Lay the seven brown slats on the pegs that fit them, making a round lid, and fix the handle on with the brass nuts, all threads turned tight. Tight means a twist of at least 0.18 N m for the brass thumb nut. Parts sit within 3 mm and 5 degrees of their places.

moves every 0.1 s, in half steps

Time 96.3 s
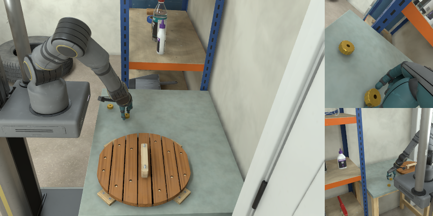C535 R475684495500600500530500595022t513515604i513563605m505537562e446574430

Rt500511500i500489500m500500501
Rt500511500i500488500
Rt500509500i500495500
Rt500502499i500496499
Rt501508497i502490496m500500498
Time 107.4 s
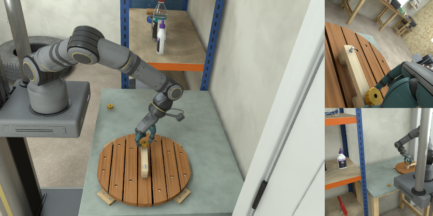C535 R498669434501600500416501446020t513516604i513560605m505538554e454580434

R502498501500348500500m500500505
R500498500500348500500t500501500i500501500m500500505e440436510
R500498500498348499500m500499504
R500500500498348499500m500499504
R499500502498348499500m500500502
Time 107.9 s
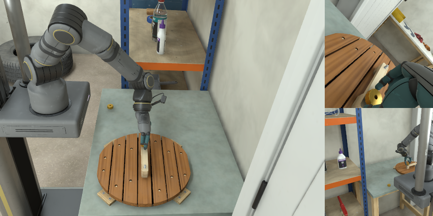C535 R498669434501600500516500401019t513517604i513561605m505536562e443567436

R498500503499348502500e413448509
R498500503499348502500
R498500503500348500500
R498500503500348500500e428494463
R496500502502348501500
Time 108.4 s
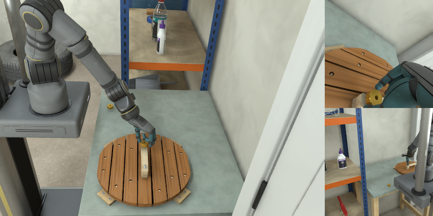C535 R498669435501600500589499455019t513517604i513562605m505537562e427559436

R496500499502348501500
R499498494500348500500
R500498493501348498500e487560417
R500498493501348498500
R500500493501348498500
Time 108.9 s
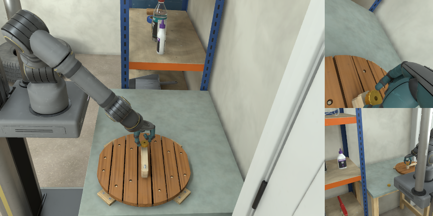C535 R498668435500600500577500564019t513517604i513562605m505537562e421568421

R499502494500348500500
R500502497500348500500
R498502499499348502500
R498500499500348503500
R498500499500348503500
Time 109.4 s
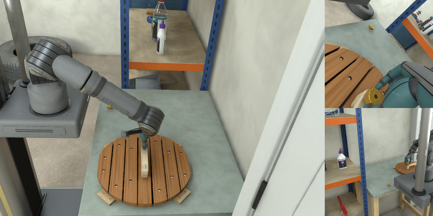C535 R497669434501600500482500598019t513517604i513562605m505537562e435583414

R500500500499348502500
R502498501499348502500
R502498501499348502500
R503498502499348502500
R503498502499356502500
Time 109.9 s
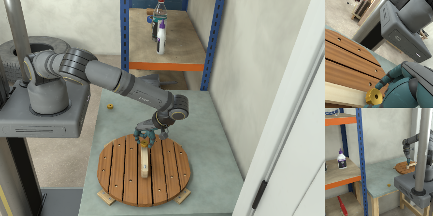C535 R497669434500600500410500543019t513517604i513562605m505537562e451590422

R502498504499394502500
hold
R499498502500476500500
hold
hold
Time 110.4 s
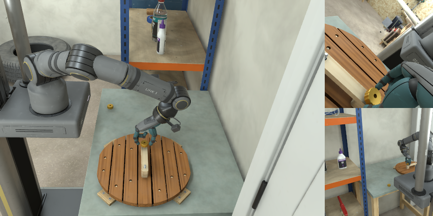C535 R497669434500600500400500497019t513517604i513562605m505537562e454589426

hold
R503498500500506500500t500505500i500495500
R503498500500512500500t500511500i500490500
R503498500500530500500t500509500
R500500500500550500500t500504499i501497499
R500500500500582500500t501509497i502491497m500500498
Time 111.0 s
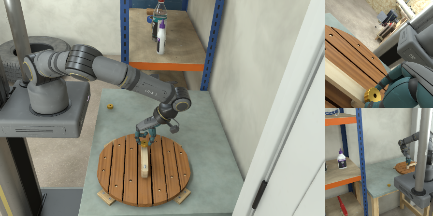C535 R498668434500600500401500510012t512522605i512557606m505537562e454589425

R500500500500610500500t502515494i503484494m500500497e469510461
R500500500500632500500t502516495i502485495
R500500500502640501500t503517495i502484495m500500497
R500498500503644500500m500500497
R500498500503644500500
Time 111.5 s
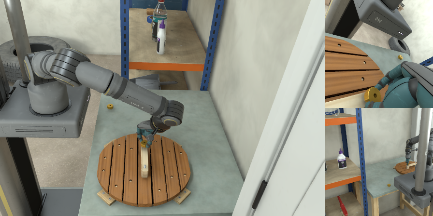C535 R498669434500600499434501575011t512523604i514556605m506537559e445589417

R499498502501644498500m500500497
R499498502500644500500
R499498502500644500500
R499498502502644501500m500500498
R499498502501644498500
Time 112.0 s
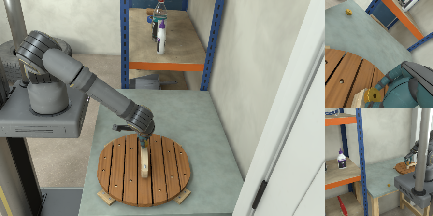C535 R498669434500600499536501593011t512522604i514555605m506537555e428577415

R500500503501644498500
R500500503500644500500i501486496m500501499
R500500503500644500500
R500500503500644500500
R500500503500644500500
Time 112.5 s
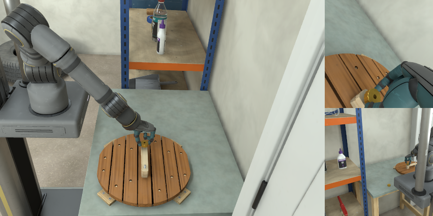C535 R498669434500600501598500521012t512522604i513554605m506538553e420564425

R500500503498644499500e551458592
R502500501497644500500
R502500501497644500500t505518495e564496551
R502500501499644502500
R500500503499644502500
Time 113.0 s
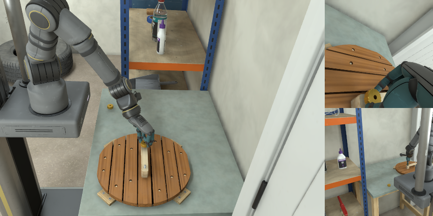C535 R498669434501600501570500429012t511521604i513554605m506538553e431560439

R500500503500644503500
R500500503499644504500e584556489
R500500503500644503500t505520494i502488496
R500500503500642503500
R500500503500642503500
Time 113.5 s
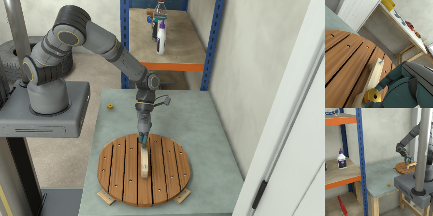C535 R498669434501600501488501401011t512522604i513555605m506538553e446569437

R502500501500642503500
R502502501500644503500t504517494i502485495
R502500501499644502500
R500500500499644502500
R501500498500644500500e511548463
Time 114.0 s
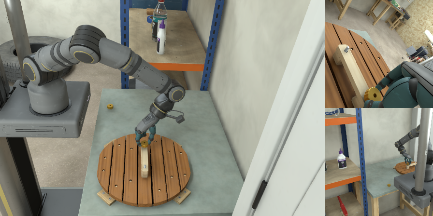C535 R498669434501600500407500464011t515523604i512556605m506538553e455581435

R501500498502644501500e491548443
R501500498502644501500e469552419
R501500498502636501500e449550408
R500500497502600501500t501517495
Re468522456
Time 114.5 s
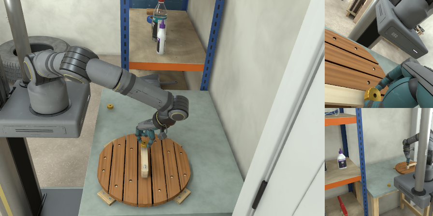C535 R498669434500600500416500554011t515523604i512555605m506538553e450590421

R500500500500522500500
hold
R500500500
hold
R500500500500498500500t501509498i501492498
R500500500500494500500t500499500i500499500e498508496
